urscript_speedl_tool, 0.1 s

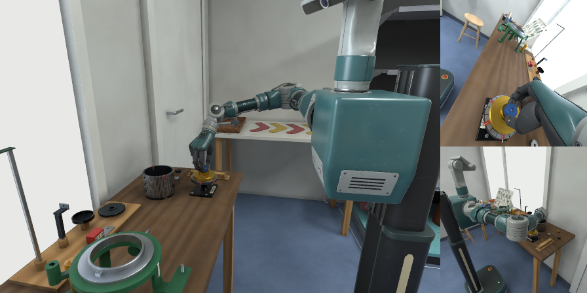R -61 368 930, -1 100 -3, -52 -3 -85, 22, tips 15 28 124, 24 64 125, 7 66 125, -10 43 56, -22 42 51. Base. Camera 469, 0 29 96, 100 0 0

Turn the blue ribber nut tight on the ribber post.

speedl(in_tool([0.004, 0.002, 0.000, 0.02, -0.06, 1.14]), a=5)
rq_move(237)
set_thumb([0.000, 0.000, 0.000])
set_index([0.000, 0.000, 0.000])
set_middle([0.000, 0.000, 0.000])
set_ring([0.000, 0.000, 0.000])
set_little([0.000, 0.000, 0.000])
set_base([0.000, 0.000, 0.00])
